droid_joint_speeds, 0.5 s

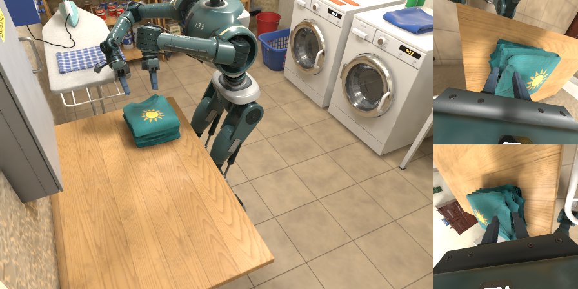R joints 77 47 -89 104 -68 53 43, 427 -61 118, -8 68 -73, -1 -74 -68, 30. L joints 105 -13 -110 97 -76 92 -77, 308 -40 124, 10 43 -90, 1 90 44, 30. Torso joints 383. Base. Camera 571 1220 928, -30 -67 -68, -91 41 0

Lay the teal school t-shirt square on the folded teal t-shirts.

[0.06, -0.06, -0.03, 0.00, -0.05, 0.04, 0.12, 0.73, 0.02, 0.06, 0.01, 0.07, -0.02, -0.03, 0.01, 0.72, 0.000, 0.000, 0.000, 0.000]
